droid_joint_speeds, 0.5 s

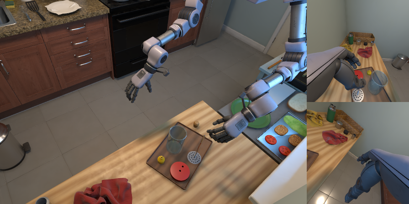R joints 29 -16 54 159 48 -168, 623 0 261, 0 0 -100, 100 0 0, 96, tips 15 -12 123, 26 105 124, 5 106 125, -16 106 122, -40 102 103. L joints -6 29 95 49 -40 26, 492 364 293, 22 -58 -79, -94 -35 0, 42, tips 15 -18 124, 23 -75 126, 5 -74 125, -13 -75 122, -35 -79 109. Torso joints 795. Base. Camera 1046 584 998, -45 -51 -74, -80 60 7

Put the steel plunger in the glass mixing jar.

[0.00, 0.00, 0.00, 0.00, 0.00, 0.00, 0.00, 0.000, 0.000, 0.000, 0.000, 0.000, 0.000, 0.000, 0.000, 0.000, 0.000, 0.000, 0.000, 0.000, 0.000, 0.000, 0.06, -0.09, -0.17, 0.14, 0.15, -0.08, 0.83, 0.002, -0.034, -0.008, -0.002, 0.020, -0.004, 0.000, 0.011, -0.002, -0.001, 0.001, 0.000, 0.002, 0.008, 0.000, 0.000, 0.000, 0.000, 0.000]
